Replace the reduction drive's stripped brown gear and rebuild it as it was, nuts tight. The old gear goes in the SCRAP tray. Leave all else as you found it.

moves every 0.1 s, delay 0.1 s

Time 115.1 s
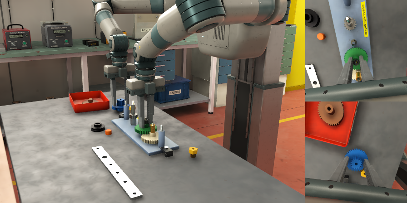C518 R464617596500600500589500546049e441511668 L493614524500600500589500546021e529509457

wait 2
R501499500500500500460 L501500500500499500515
R501499500500500500460
R501499500500500500469
hold
R501494500 L501494500
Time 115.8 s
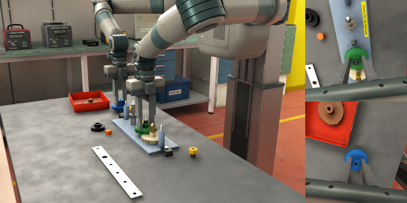C518 R464617596500600500589500546028e441511668 L493614524500600500588500547036e529509457

R501486500 L501485500
R502474499498500499500 L501474500500500501500
R502464498494500497500e506478521 L502465500
R503456497490500495500e511478534 L502457502504500503500
R504451494485500492500e516480546 L500450504511501506500
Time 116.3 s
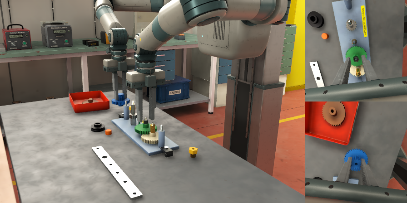C518 R464608595502600496589500546028e442507671 L493606524499600500588500547036e530505456

R505451490482500491500 L498447506517501508500
R505453484480500490500 L495446506520500510500
R505461481480500490500 L493453507520500510500
R505469479480500489500 L491464508519500510500
R504476479480500489500 L490475508519500510500
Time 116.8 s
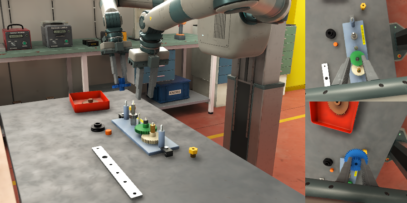C518 R466590590515595471589500546028e449502689 L492586526488597523588500547036e546498445

R504480478479500489500 L491482508520500510500
R504482476479500489500 L491485508521500511500
R505483475479500489500 L492487508521500511500
R504484473479500489500 L492487508521500512500
R504485471478501490500 L491487507522500512500
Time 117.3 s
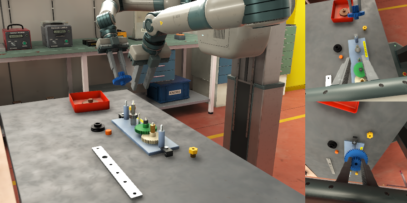C518 R467582581529579446588499547028e454508699 L487578530474584549589500546036e561505437

R504486470478501490500 L490487507522500512500e531531490
R504486471478501489500e501527500 L490486507522500512500e528532493
R504486471478500489500 L490486507522500512500
R503485471478500489500 L489486507522500511500
R504485470479500489500 L489486506522500511500
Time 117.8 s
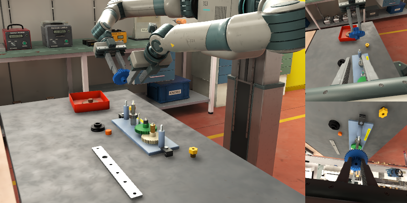C518 R469577568539554426588500547028e455518700 L483573533463560571589500546036e573518433

R503485471479501489500 L489486507522500512500
R503485471478501489500 L489486506522499512500
R503485472478501489500 L490486506522499512500
R503485473478500489500 L490486506521499511500
R503485473478500489500 L491486505521500511500e509558519
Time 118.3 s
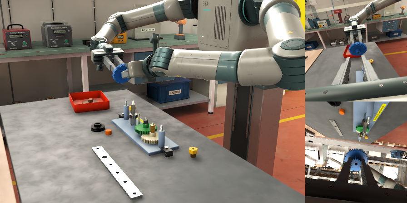C518 R470571556545523414588500547028e456536697 L478568535456529585589500546036e581539435

R503485474479501490500 L493489504517500509500
R502486477481501490500 L496493502
R502488483485501492500 L499496501505499503500
R501493490
L501498501501500501500
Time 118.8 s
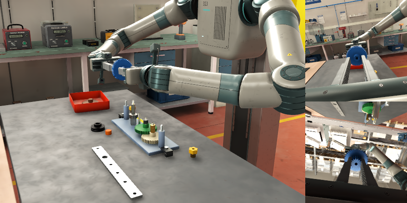C518 R470566547546494412589500546028e460556689 L476565536454510588588500547036e584555440

R501498499498500499500 L501499501
R501499500499500500500
hold
hold
L497499507
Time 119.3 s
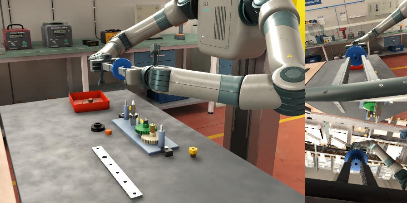C518 R470566546546491412589500546028e461559687 L476565536454509588589500546036e584556441

L494500513
L492500517
L493501516
hold
L499500505
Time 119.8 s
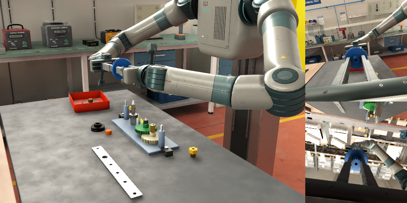C518 R470566546546491412589500546028e461559687 L473565541454509588589500546036e580557442

hold
L501499501
hold
hold
L501499501500500500464
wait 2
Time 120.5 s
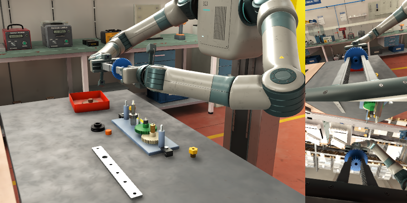C518 R470566546546491412589500546028e461559687 L473565542454509588589500546021e579557442

hold
hold
hold
R501499500500500500522
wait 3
R499499505
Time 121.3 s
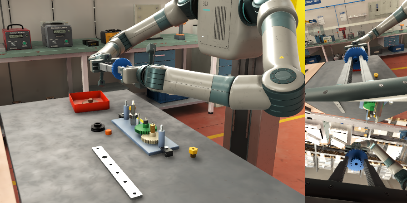C518 R470566546546491412589500546050e461559687 L473565542454509588589500546021e579557442

R495500512e501495507
R493502519501499501500e501491511 L502499498
R494503523502498504500e500487512 L504498494
R498505523503495508500e496482510 L506500493497500498500
R504507521505492513500e492477506 L508504494491500496500
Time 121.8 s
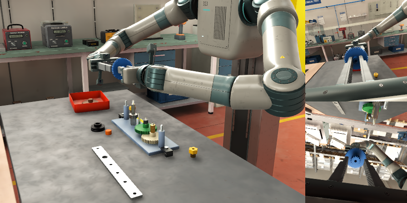C518 R468567552547493412588502547050e461557691 L473565541454509588589500546021e579557442

R508509519507489516500 L509507497485500493500
R510510519508488519500 L509510499481500490500
R511510519508488519500 L508511499479500489500e475428484
R511510519509488519500 L509511500478500488500e472424488
R510511520509488519500 L509511499477500489500e469423494
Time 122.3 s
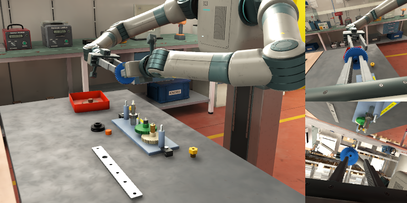C518 R471571560559514420578516560050e458547693 L476569540456533584589500546021e576540436

R510511520509488520500 L510511499477500489500e468427500
R510511520509488520500e494484499 L510511498477500488500e466430506
R509510519509488519500e491478497 L510510498477500488500e464435510
R509510520509488519500e491477496 L509510498477500488500e463441516
R508510520508488519500e491476495 L509510498477499488500e463447519
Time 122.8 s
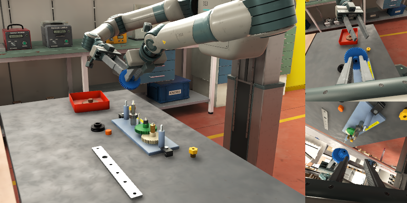C518 R475575568564540434561527575050e455538693 L480574540464564568589500546021e563510436

R508511519508488519500 L509510497478499488500e463452523
R507511519509488519500 L509510496478499489500e462456527
R506512518509488519500 L509510496478500489500e461460530
R505512517509487520500 L509510496477500489500e459465533
R505512517509487520500 L509511496478500488500e458469537
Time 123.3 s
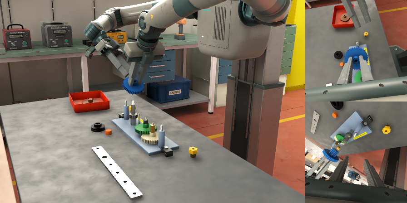C518 R477580575560563451539531587050e452528692 L483578539477586545589500546021e549490445

R504512516508488520500 L509514496478500489500e458474539
R503513515508488519500 L509518496478500489500
R503513514508488519500 L509524496478500489500
R503514513509488519493 L507527495479500490500
R502514513509489518500 L506528495481500491500
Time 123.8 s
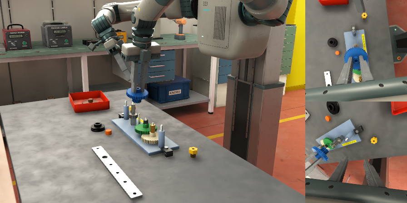C518 R478586582546583469515528595049e449523688 L486586537492598515589500546021e531479461

R502518513508489518500 L504522495486500493500
R502524514508489518500
R502530514508488519500 L502505498496500498500
R501535512508488519500
R500539509508488519500e491510470
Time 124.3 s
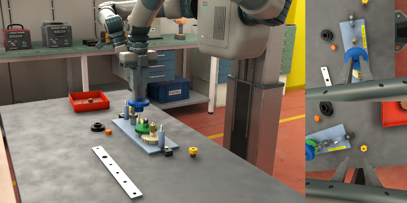C518 R479596588527595485493517598043e446521681 L487593536500600500589500546021e520479472

R498542506508488519500 L501499500
R497539504508489518500
R497534502507491516500
R498524501505493512500
hold
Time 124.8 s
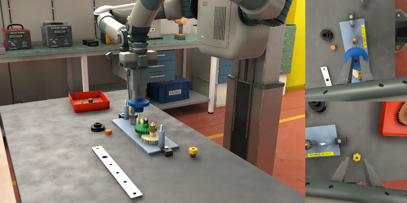C518 R477612590504600498475503597043e442527668 L487593536500600499589500546021e520479473

hold
hold
hold
L502503500500499500500
L502507499
L502512499
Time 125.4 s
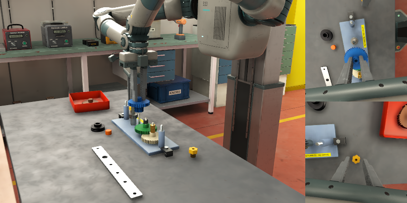C518 R477614590500600500473500596043e442529665 L487593536500600500589500546021e520480473

L502515499500499500500e495510501
L502520500e494513501
L501525500e492518503
L501529500e491523503
L501529500e492522502
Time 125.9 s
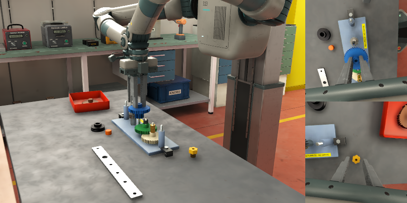C518 R477614590500600500473500596043e442529665 L487600536500600500588500548021e518484474

L502525500e493520502
L502518500e496514500
L501510500e498510499
Le499504500
hold
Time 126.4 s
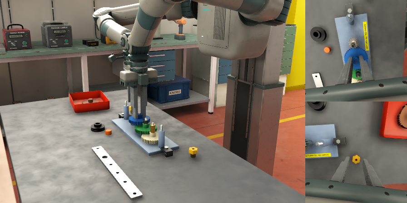C518 R477614590500600500473500596043e442529665 L487610536500600500588500547021e515491474

hold
hold
L502499500500500500515
hold
hold
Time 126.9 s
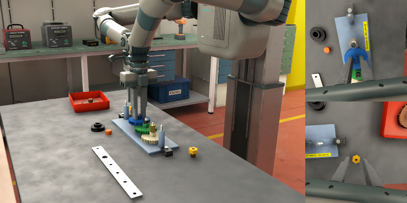C518 R477614590500600500473500596043e442529665 L487610536500600500588500548035e515491475

hold
L501498499
L501491499
L500481496500500501511
L498471486
L495468473
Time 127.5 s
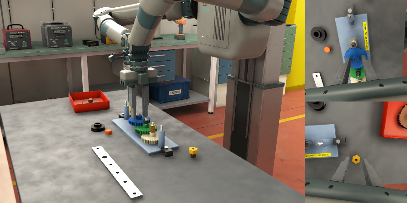C518 R477614590500600500473500596043e442529665 L487608536500600500588500548041e516490474

L492477457
L489491444e531504464
L487504436e533521459
L487511433e531524463
L487514432
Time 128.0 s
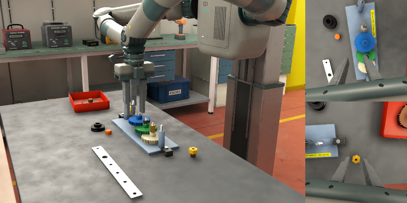C518 R477614590500600500473500596043e442529665 L483601519499600500588501547047e527487462

L487514433500501500500e528525471
L487515434e528531472
L486515433
L486515433
L487516434
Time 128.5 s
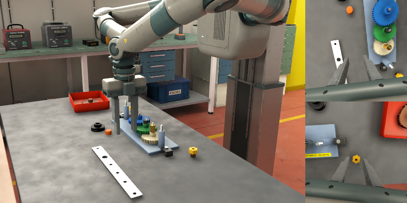C518 R477614590500600500473500596043e442529665 L477607491500600501588500547047e539498450

L488517439
L489520447
L493521461
L495520476e496514502
L498514488e495508503
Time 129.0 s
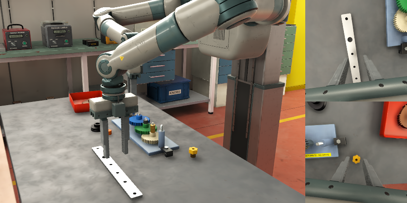C518 R477614590500600500473500596043e442529665 L472615467500600501588499547047e544507445

Le495504503
hold
hold
hold
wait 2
L501499502
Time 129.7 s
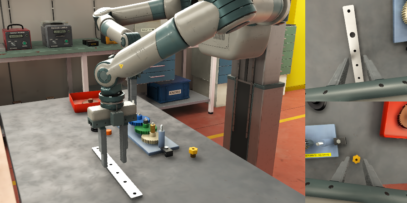C518 R477614590500600500473500596043e442529665 L471619464500600500588500547047e543508446

hold
hold
hold
L500505501
L500511501
L500515501
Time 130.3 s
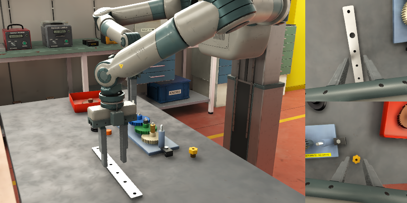C518 R477614590500600500473500596043e442529665 L471619465500600500588500547047e543508446

L501513501
L501508500
L501504500
hold
hold
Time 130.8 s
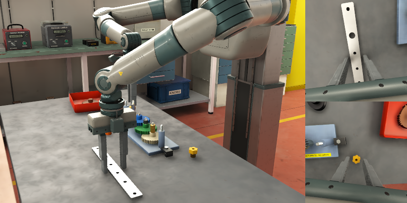C518 R477614590500600500473500596043e442529665 L471624465500600500588500547047e542512446

hold
L501499501500501500460
L501499501500501500460
L501499501500500500462
hold
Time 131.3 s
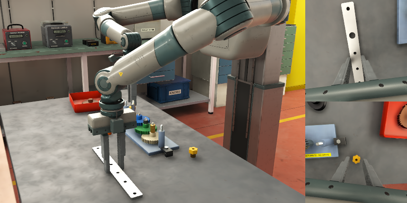C518 R477614590500600500473500596043e442529665 L471624465500600500589500546032e542512446

L501497501
L502491504
L503483509
L506474521
L510469534
L514467545e496474504
L516468553
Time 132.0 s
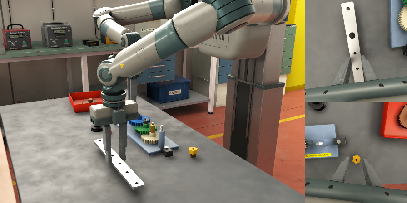C518 R477614590500600500473500596043e442529665 L473618470500600500588500547032e543507446

L517469557
L518470558
L518470559
L519470559
L518470559e481479518
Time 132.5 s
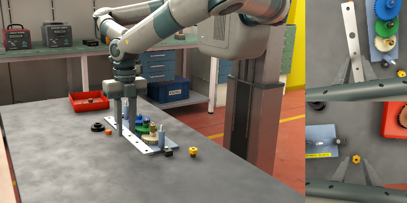C518 R477614590500600500473500596043e442529665 L479605493500600500588501547032e540497449

L518471559e479477521
L518471559
L518473559
L517480556
L516489550
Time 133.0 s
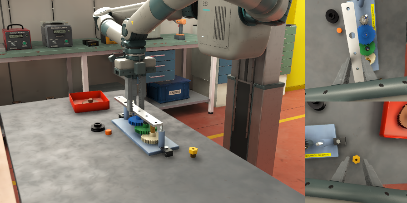C518 R477614590500600500473500596043e442529665 L486594517500600500588501547032e532488457

L512501536
L508510521
L504511510
hold
hold
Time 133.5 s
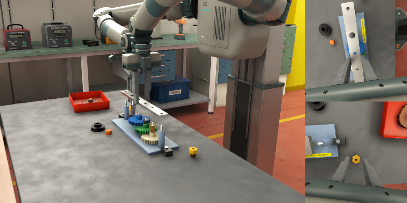C518 R477614590500600500473500596043e442529665 L490594531500600500589500546032e525488464

hold
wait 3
L502499499
hold
hold
hold
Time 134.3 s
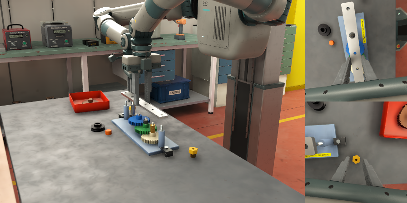C518 R477614590500600500473500596043e442529665 L490595531500600500589500546032e525488464

L501504500
L501510500
L501516499e495510503
L501518499
L501516499
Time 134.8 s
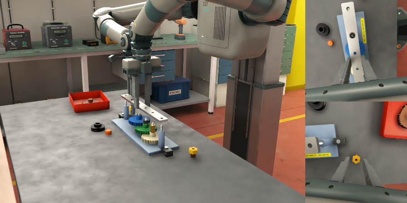C518 R477614590500600500473500596043e442529665 L490599531500600500589500546032e524490464

L501514500
L501512500
L501511500
L501510500
L501509500
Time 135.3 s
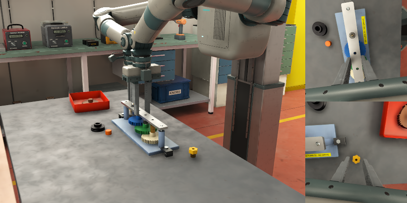C518 R477614590500600500473500596043e442529665 L490605531500600500589500546032e523494465

hold
hold
hold
L502500500500500500515
hold
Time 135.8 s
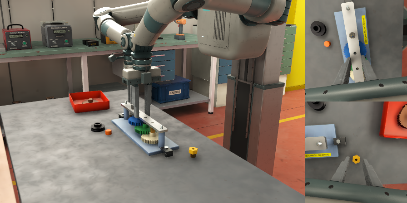C518 R477614590500600500473500596043e442529665 L490607531500600500589500547035e522496465

hold
L501500500
L501498500
L502490499
L504481497500500500496
L508475492500498500500
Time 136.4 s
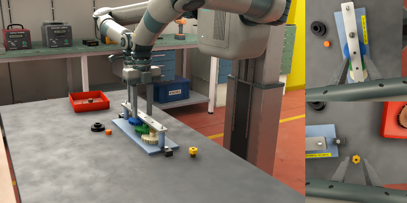C518 R477614590500600500473500596043e442529665 L490606531500600500589500546047e522496465

L514475487500495500500
L518480482500488500500
L521486479500483500500e523488481
L524493475500478500500
L527497472500477500500
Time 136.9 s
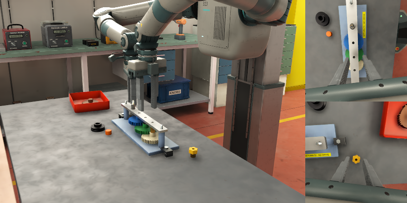C518 R477614590500600500473500596043e442529665 L496597524500600500581500558043e529490459

L530500470500476500500
L532502468500476500500
L533503467500476500500
L533503467500476500500e540504475
L532503467500476500500e543508475
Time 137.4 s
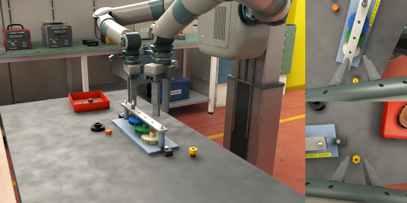C518 R477614590500600500473500596043e442529665 L508598512499600500557500582043e544490448

L532503467500476500500e550519472
L532503467500476500500e552520473
L532504467500475500500e553518476
L531505469500476499500
L529508472499476499500e547520483
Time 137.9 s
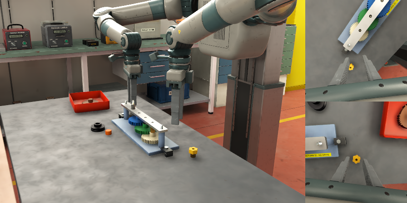C518 R477614590500600500473500596043e442529665 L521600498499600500526500597043e564496437

L525510475499476500500e544525486
L522515478499476500500
L518521481500476500500
L515526486500477500500
L510528491500479500500
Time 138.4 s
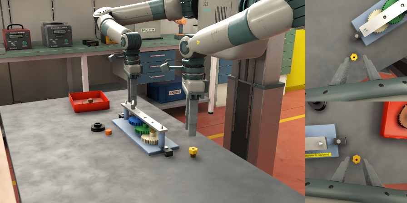C518 R477614590500600500473500596043e442529665 L530606488500600500492500600043e582504431

L506525495500483500500
L503517498500489500500
L501509500
hold
hold
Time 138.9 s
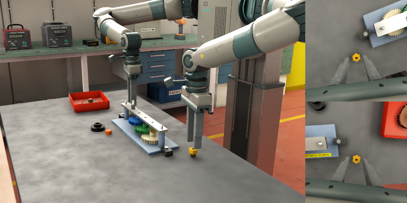C518 R477614590500600500473500596043e442529665 L532614486500600500473500596043e585511430

hold
hold
L501499501
hold
L501499502
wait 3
R501508501 L501507501500499500500
R501516502 L501515501
R501520502 L501519501
